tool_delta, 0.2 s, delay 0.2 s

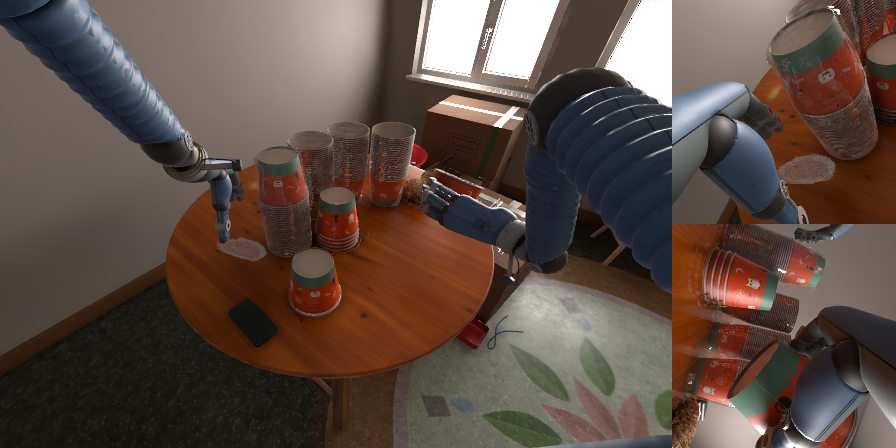R 359 544 763, 4 20 98, -96 -25 9, 126, tips 27 0 198, 37 151 200, 8 153 199, -22 154 194. L -300 512 663, 0 100 0, 8 0 -100, 154, tips 26 17 196, 37 -167 198, 7 -168 200, -22 -169 194. Head -5 39. Camera 1516, 0 64 77, 100 0 0

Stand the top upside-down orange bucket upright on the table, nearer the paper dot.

R564420545497462465484t500504501i500499500m500498500r500499500 L500500500500500500500
